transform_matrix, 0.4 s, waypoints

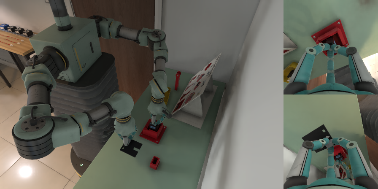R 410 -261 159, 0 0 -100, -37 93 0, 12, tips 0 -14 146, 12 7 146, -13 7 146. L 494 -73 86, 0 -12 -99, -9 -99 11, 5, tips 0 10 146, 10 -5 147, -8 -6 147. Base. Camera 639 -656 860, -26 68 -69, 94 33 -3
right matrix: -0.928 -0.372 0.001 0.410 -0.372 0.928 -0.001 -0.261 -0.001 -0.002 -1.000 0.159; gripper: 0.012; thumb: 0.000 -0.014 0.146; index: 0.012 0.007 0.146; middle: -0.013 0.007 0.146
left matrix: 0.996 -0.092 -0.002 0.494 -0.091 -0.989 -0.115 -0.073 0.009 0.115 -0.993 0.086; gripper: 0.005; thumb: 0.000 0.010 0.146; index: 0.010 -0.005 0.147; middle: -0.008 -0.006 0.147
base: 0.000 0.000 0.000

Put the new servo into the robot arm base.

right matrix: -0.928 -0.372 0.001 0.410 -0.372 0.928 -0.002 -0.261 0.000 -0.003 -1.000 0.159; gripper: 0.000; thumb: -0.001 -0.007 0.143; index: 0.008 0.004 0.145; middle: -0.006 -0.001 0.142
left matrix: 0.996 -0.089 -0.023 0.497 -0.090 -0.996 -0.026 -0.075 -0.020 0.028 -0.999 0.082; gripper: 0.000; thumb: 0.000 0.003 0.142; index: -0.004 0.000 0.140; middle: 0.004 0.000 0.140
